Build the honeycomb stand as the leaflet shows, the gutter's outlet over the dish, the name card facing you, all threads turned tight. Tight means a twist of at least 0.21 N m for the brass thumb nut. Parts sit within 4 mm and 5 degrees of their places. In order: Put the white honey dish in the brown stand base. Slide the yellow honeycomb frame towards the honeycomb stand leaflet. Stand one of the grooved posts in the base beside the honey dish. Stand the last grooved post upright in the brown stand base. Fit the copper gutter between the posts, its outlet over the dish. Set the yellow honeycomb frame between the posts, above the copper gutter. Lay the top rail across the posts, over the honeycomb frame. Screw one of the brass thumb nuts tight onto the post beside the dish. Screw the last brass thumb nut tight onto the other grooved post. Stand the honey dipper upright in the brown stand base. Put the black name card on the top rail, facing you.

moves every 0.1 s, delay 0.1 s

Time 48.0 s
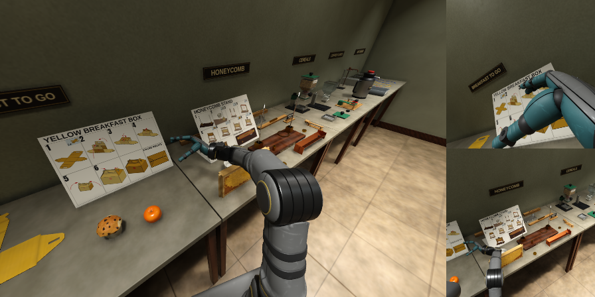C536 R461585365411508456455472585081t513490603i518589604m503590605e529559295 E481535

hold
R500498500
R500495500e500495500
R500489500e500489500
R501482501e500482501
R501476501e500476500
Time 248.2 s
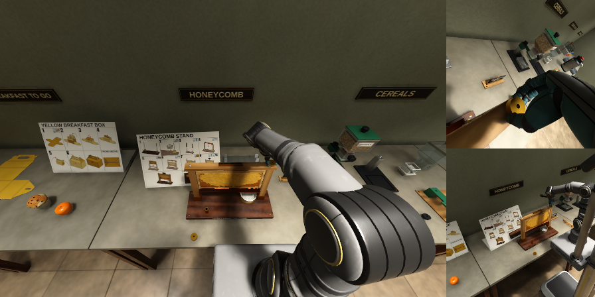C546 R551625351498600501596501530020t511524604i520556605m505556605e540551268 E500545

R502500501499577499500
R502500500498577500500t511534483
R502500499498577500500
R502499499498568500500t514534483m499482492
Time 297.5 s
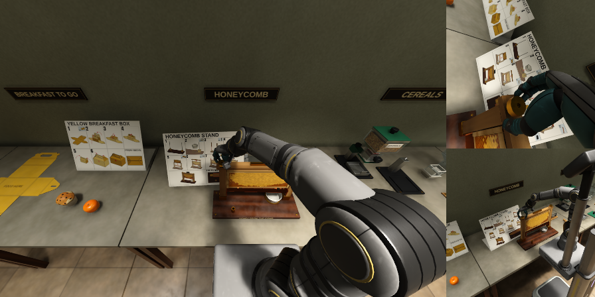C546 R501625351502600498430503572039t512514604i521565605m506566605e542551264 E500545

R499498502501429502500m500499500
R499498502501425502500
R500499501501424502500
R500500500500423502500
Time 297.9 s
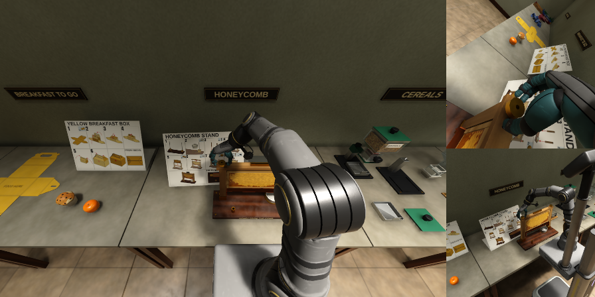C546 R501624351502600500400502507039t512514604i520565605m506565605e531554278 E500545

R501500499499434502500
R501500499498456501500
hold
hold
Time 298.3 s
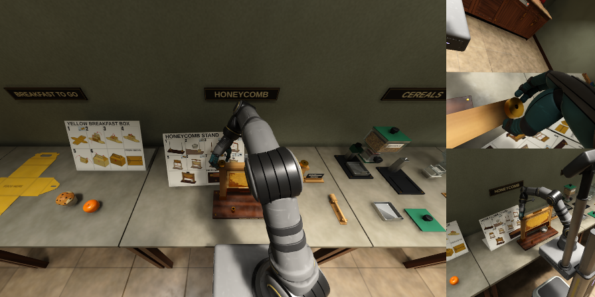C546 R501625351500600500421500438039t512514604i520565605m506565605e524563293 E500545

hold
hold
hold
R501500500500477500500t500505500i500495500m500495500e492511510
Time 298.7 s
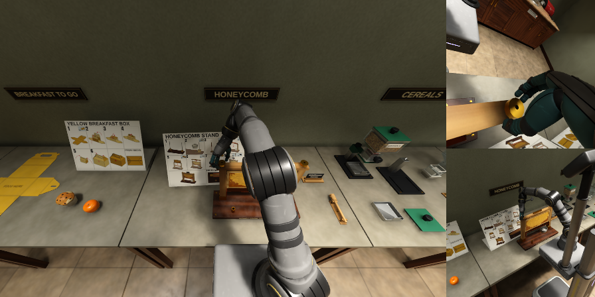C546 R501625351500600499426500433039t512514604i520565605m506565605e523564295 E500545

R501500500500458500500t500510500i500490500
R501500501500458500500t500504500i500493500m500495500
R500500501500473500500t500503500i500495500m500495500
R501499500t500499500i501500500m500499500
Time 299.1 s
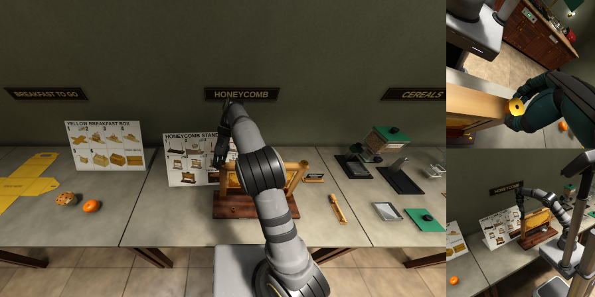C546 R501625351500600500454500411027t512519604i520558605m505560605e521568298 E500545

Rt501513497i499493498m500494498
Rt503527491i498486496m499488495
Rt504535484i498482493m499484492
Rt504532486m499486494
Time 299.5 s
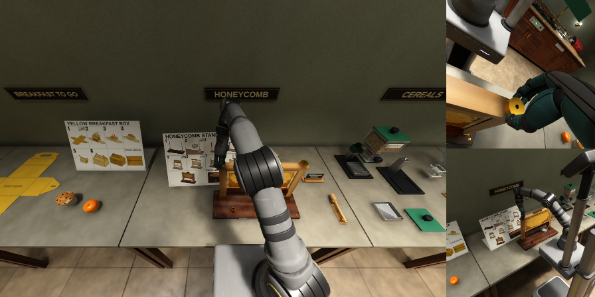C546 R501625351500600500459500409021t512523604i519557605m505556604e520569300 E500545

Ri498482494m500486494
R501499499500512501500t505533485i497481494m500485494
R501500499500534501500t505534484i497480493
R501500499500555500500e512476474
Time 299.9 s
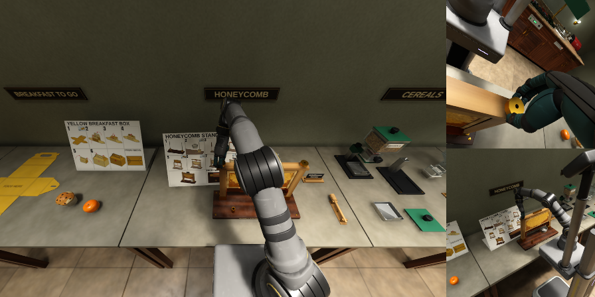C546 R501625351500600500454500411020t512523604i520556605m506555604e520569299 E500545

R501500500500568500500t506534483
R501500500500573500500
R501500500500575501500
R501500500500576501500t509534483
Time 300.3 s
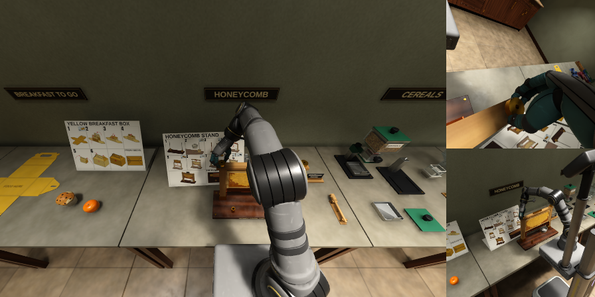C546 R501625351501600501407501462019t509523604i522555605m506555604e525561290 E500545

R501500500500576501500
R501500499500573501500
R501500499500569500500t510535483
R501500499500564500500
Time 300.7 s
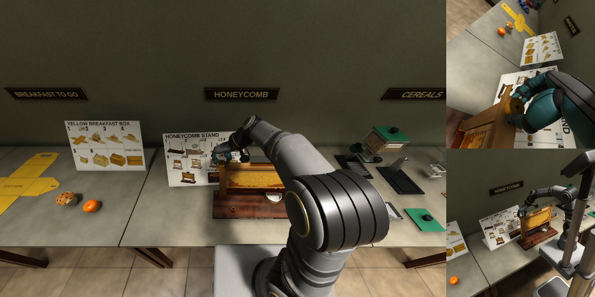C546 R501625351501600500409501542019t509524604i522555605m506556605e536552272 E500545

R500500500501558501500
R500500500502553501500
R499500500502550500500t511533483i495480492m498483492
R499500500501550500500
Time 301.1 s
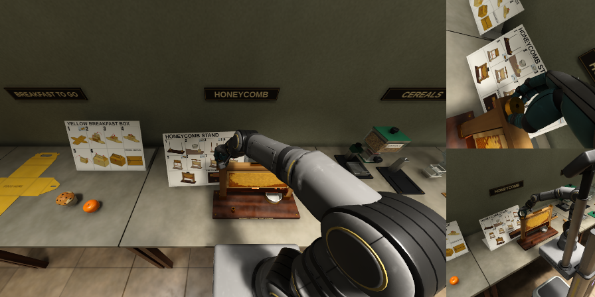C546 R501625351500600499452501588019t510524604i522556605m506556605e544551262 E500545

R499500500501552500500
R499500501501556499500m501485493
R499499501501563499500
R499499502501570498500
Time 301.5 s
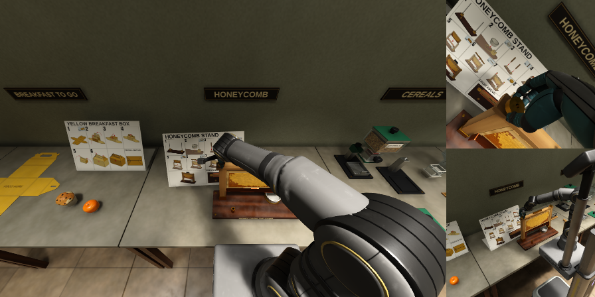C546 R501625351499600498506502600019t513524604i520557605m504555604e541551261 E500545

R499499502501574498500
R499499502501576498500
R499499502501576498500
R500499502500576498500
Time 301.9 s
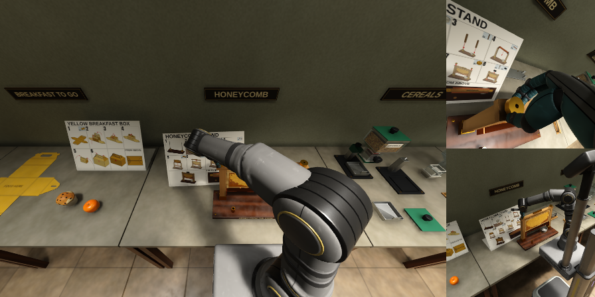C546 R501625351499600499575501566020t512524604i521556605m506555604e532553272 E500545

R500499502500576499500
R501499501500576499500
R501499501499577499500
R501499500499570499500t515534483m498483493
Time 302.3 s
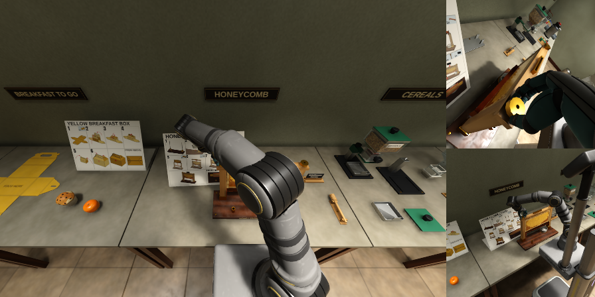C546 R501625351499600501600501491018t506525603i521555605m507557604e521560286 E500545

R501499500499549499500
R500499499499527499500t520534483m498482492
hold
hold
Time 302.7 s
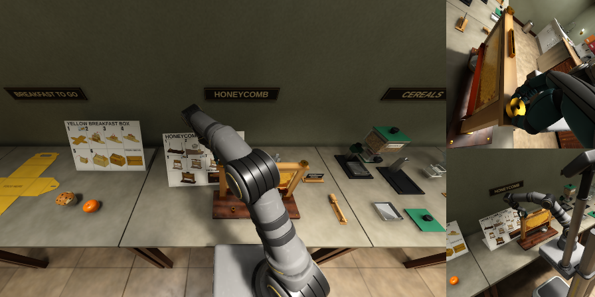C546 R501625351501600500582499443018t503525602i521554605m507557605e516568296 E500545

Rt522534482i495481492m497481492
R501499500
hold
Rt514535482m499484493
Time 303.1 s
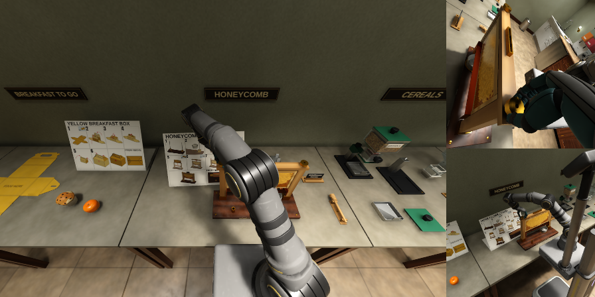C546 R501625351501600500581499442020t512524604i519556605m506555605e516569297 E500545

hold
Rt507523492i500486496m499492497
Rt500504499i500498499m500499499
Rt498499500i500501500m500501500
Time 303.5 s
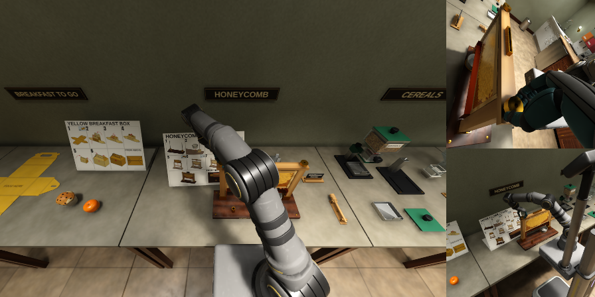C546 R501625351500600500581499442020t516523604i518557605m505554605e516569297 E500545

Rt499499500i499501500m501502500
Rt500498500i499501500m500502500
Rt501498500i500502500m500502500
Rt500492500i501507500m500507500
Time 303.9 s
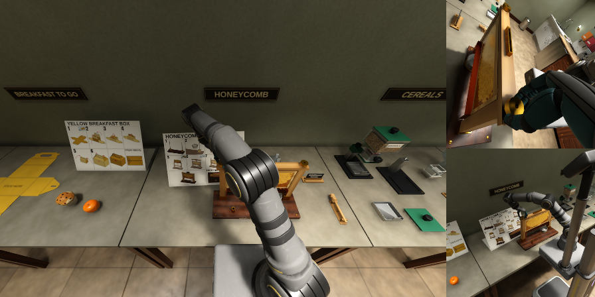C546 R501625351501600500581499441026t514520604i517559606m505557605e516569297 E500545

Rt499490500i502510500m500512500
Rt499492500i502507500
Rt499496500i502502500m500505500
hold
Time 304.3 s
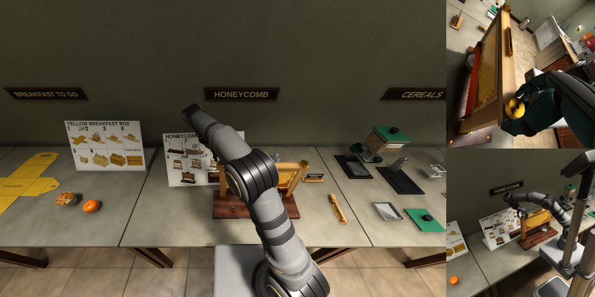C546 R501625351501600500581499441044t513511604i519568606m505568605e516569297 E500545

Rm500499500
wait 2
R501496500
R501492500
R502486500
R504481499501500501500t500503500i500497500m500498500
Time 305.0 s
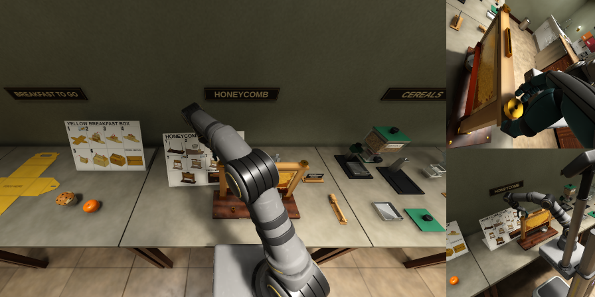C546 R501623351501600500581499441044t513511604i520567606m505568605e516569297 E500545

R510477496503498501500t500505500i500495499m500495500
R518476492505497501500
R529478487508494500500t500501500i500499500m500498500
R539481482510492500500t500509499i500496500m500497499
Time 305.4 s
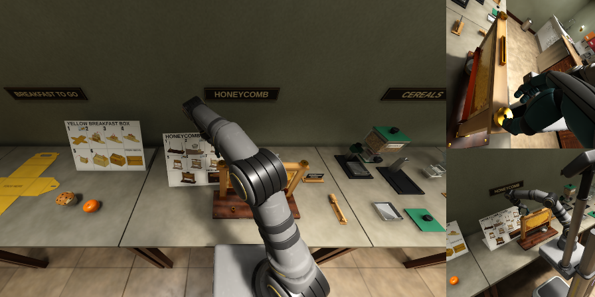C546 R504617350500600503582502443036t513515604i520563605m505563605e518566294 E500545

R548486478513490500500t500501500i500499500m500498500
R554491476514489500500t500506499i500497499m500497499
R552495476514490500500t501515497i499492499m500492499
R546497479512491500500t500499501i500501501m500500501
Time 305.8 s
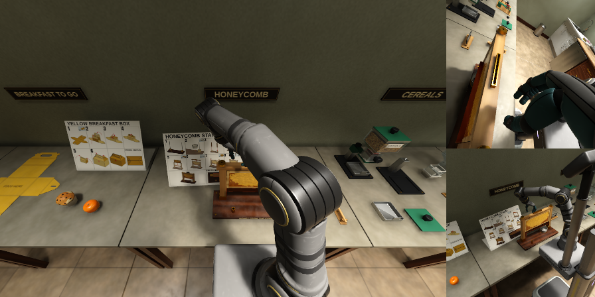C546 R518612344499599517587510452029t513519604i520560605m505561604e529555279 E500545

R536498484509493500500
R526499489507495500500
R516499493
Rt500498500
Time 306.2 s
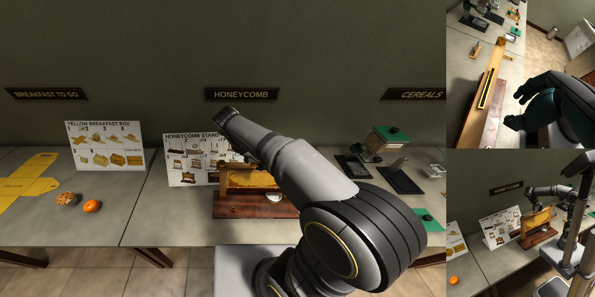C546 R529612339497596527591514461030t513518605i520561606m505561605e539551266 E500545

hold
R501500501
hold
hold
hold
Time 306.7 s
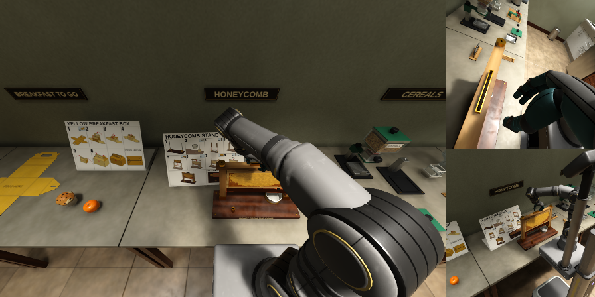C546 R530612338497596528591515461032t513517605i520562606m505561605e541551263 E500545

B500499500
B497494500
B493484500
B488472500
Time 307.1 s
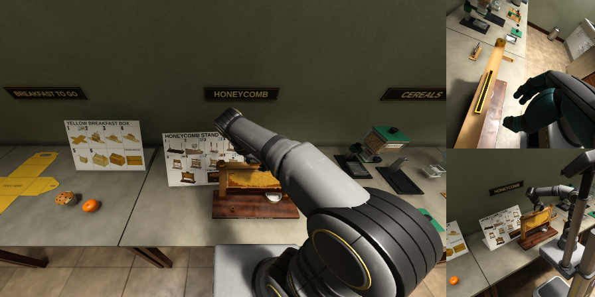C546 R530612338497596528591514461032t513517605i520562606m505561605e541551263 E500545

B484460500
B480451500
B477445500
B475441500
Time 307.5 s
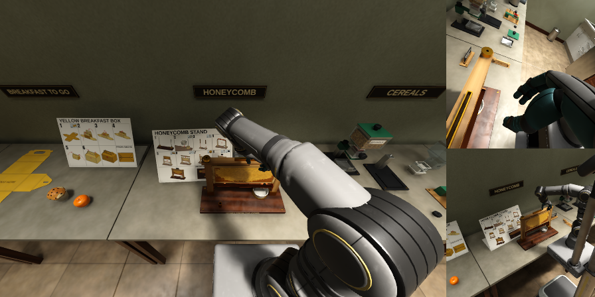C546 R531612338497596528591515461032t513517605i520562606m505561605e538551264 E500545

B474439500
B475439500
B476443500
B479449500
